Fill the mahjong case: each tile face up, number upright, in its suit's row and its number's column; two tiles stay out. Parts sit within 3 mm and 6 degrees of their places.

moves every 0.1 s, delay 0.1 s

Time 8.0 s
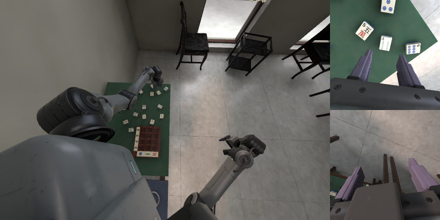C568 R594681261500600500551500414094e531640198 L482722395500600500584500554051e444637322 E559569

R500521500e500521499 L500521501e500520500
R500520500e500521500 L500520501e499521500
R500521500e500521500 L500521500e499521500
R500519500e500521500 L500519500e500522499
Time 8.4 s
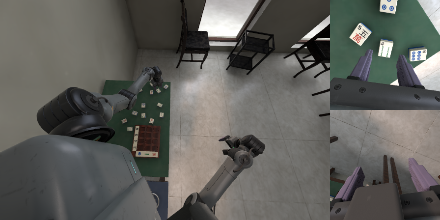C569 R597688254500600500551500414094e534648190 L484729387500600500584500554051e447644314 E559569

R500513500e501518501 L500512500e500521497
hold
L500501500
hold
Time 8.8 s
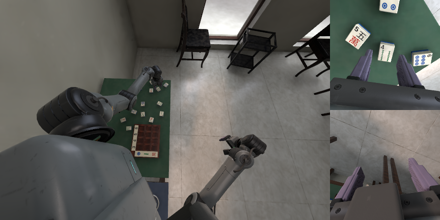C569 R597679256500600500551500414094e534641193 L485720390500600500584500554051e448638317 E559569

hold
hold
L501506500
R500500500 L501512500
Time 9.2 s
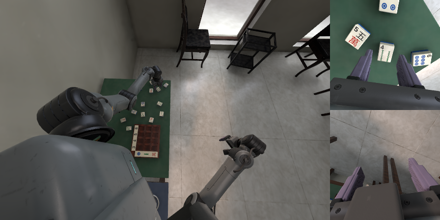C569 R597680256500600500551500414094e534641193 L485722390500600500584500554051e448637318 E559569

L501515499
L500514499500500500460
L500510500501500499460
L500507501501500499460
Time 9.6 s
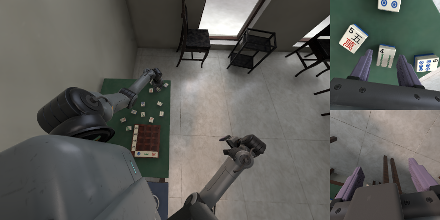C569 R597680256500600500551500414094e534641193 L485727390500600500584500554051e448636319 E559569

L499504500500500500500
L500501501500500500460
L500500500500500500467
hold
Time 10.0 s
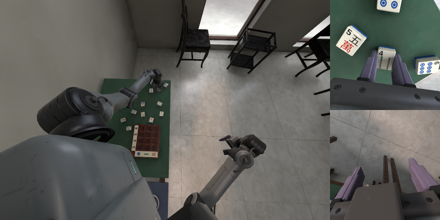C569 R597680256500600500551500414094e534641193 L485729390500600500584500554031e448636320 E559569

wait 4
L500493500500498500500
L501485499500495500500
L501482495500493500500
L502482488499491500500
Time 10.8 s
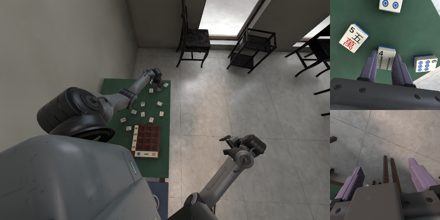C569 R597680256500600500551500414094e534641193 L485725390500600500582499557031e448637318 E559569

L503484476499490500500
L505486467500490500500
L504490457500491501500
L504494451500491501500
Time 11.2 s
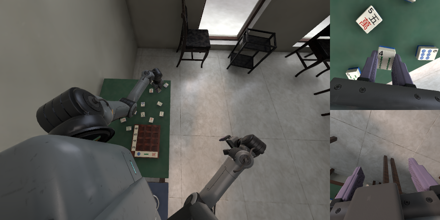C569 R597680256500600500551500414094e534641193 L487718380501600500573499568031e447644305 E559569

L504498448499491500500
L502500448499490500500
L500501449500490500500
L499501450500491500500
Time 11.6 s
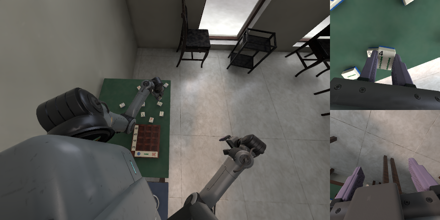C569 R597680256500600500551500414094e534641193 L488716358500600500563500578031e445650284 E559569

L497501450499491500500
L497500450499491500500
L495500450500491500500
L493500451500491500500
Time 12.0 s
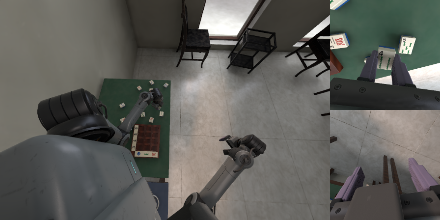C569 R597680256500600500551500414094e534641193 L487716336500600500551500586031e438650265 E559569

L491501451499490500500
L490501452499490500500
L489500452500491500500
L487500452500491500500
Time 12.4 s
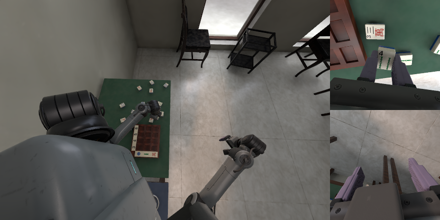C569 R597680256500600500551500414094e534641193 L483716314500600500537500593031e423645252 E559569

L485500452500491500500
L484501453500491499500
L483501453500491499500e454476514
L482502453499490500500e460477523
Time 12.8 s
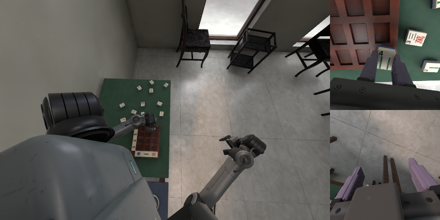C569 R597680256500600500551500414094e534641193 L476716291500600501522499597031e396633254 E559569

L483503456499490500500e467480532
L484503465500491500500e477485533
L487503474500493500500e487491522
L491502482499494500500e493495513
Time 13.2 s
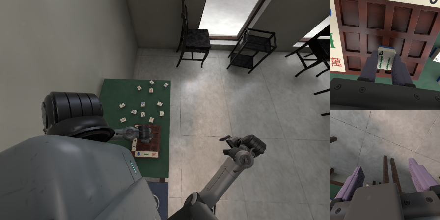C569 R597680256500600500551500414094e534641193 L468718273500600500508500600031e385626268 E559569

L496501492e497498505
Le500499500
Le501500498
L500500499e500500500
